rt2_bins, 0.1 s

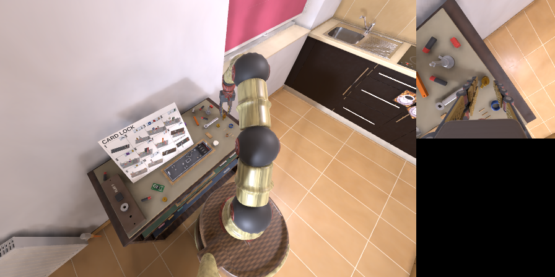R 636 -318 71, 0 0 -100, -35 -93 0, 40. Base. Camera 40 153 901, 47 -26 -84, -49 -87 0

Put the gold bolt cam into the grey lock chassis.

0 128 128 121 128 128 128 179 128 128 128
